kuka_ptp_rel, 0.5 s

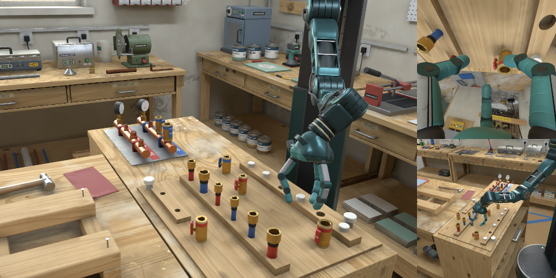R joints -24 47 59 -43 -89 -85, 668 171 116, 33 9 -94, -34 94 -3, 62, tips 0 -39 152, 34 20 152, -35 20 152. Torso joints 727. Base. Camera 1513 369 594, -81 -45 -37, -49 87 3

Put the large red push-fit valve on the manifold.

PTP_REL {A1 -3.63, A2 -0.03, A3 -1.77, A4 -0.25, A5 1.32, A6 2.69}
GRIP(63.0)
